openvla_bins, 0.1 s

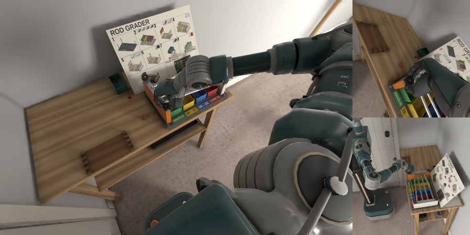R -40 -47 608, 0 52 86, -91 -36 22, 21, tips 15 29 124, 24 65 125, 6 64 124, -10 40 63, -21 40 57. Base. Head -32 59. Camera 628, 0 -52 -85

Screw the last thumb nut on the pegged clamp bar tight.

128 128 128 128 134 137 15 128 128 128 128 128 128 128 128 128 128 128 128 128 128 127 128 128 128 128 128
